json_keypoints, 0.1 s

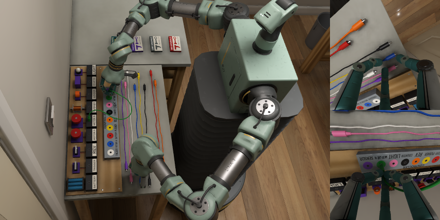R 542 -107 79, 20 17 -96, 47 85 25, 0, tips 0 -13 146, 4 2 145, -4 3 145. L 423 262 41, 0 4 -100, 2 100 4, 30, tips 0 38 147, 13 -8 147, -14 -8 147. Base. Camera 534 718 1297, -16 -51 -85, -99 10 12
{"right": {"points": [518.5, -127.9, 194.5, 537.8, -115.5, 76.3, 547.2, -98.6, 81.3], "thumb": [0.0, -13.3, 145.5], "index": [4.3, 1.9, 144.6], "middle": [-4.2, 3.1, 145.0]}, "left": {"points": [423.6, 257.2, 160.5, 423.8, 286.9, 41.5, 422.9, 237.0, 39.6], "thumb": [0.0, 37.5, 146.5], "index": [13.2, -7.7, 146.6], "middle": [-13.8, -8.1, 146.9]}, "base": [0.0, 0.0, 0.000]}

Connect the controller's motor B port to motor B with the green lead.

{"right": {"points": [518.1, -128.7, 185.4, 537.0, -116.4, 67.1, 546.4, -99.5, 72.0], "thumb": [0.0, -1.8, 139.7], "index": [-9.5, -5.2, 134.9], "middle": [9.5, -5.1, 135.3]}, "left": {"points": [423.8, 257.3, 160.4, 423.9, 286.9, 41.5, 423.0, 237.0, 39.6], "thumb": [0.0, 38.3, 146.4], "index": [13.2, -7.5, 146.6], "middle": [-14.4, -8.7, 147.2]}, "base": [0.1, 0.1, 0.000]}
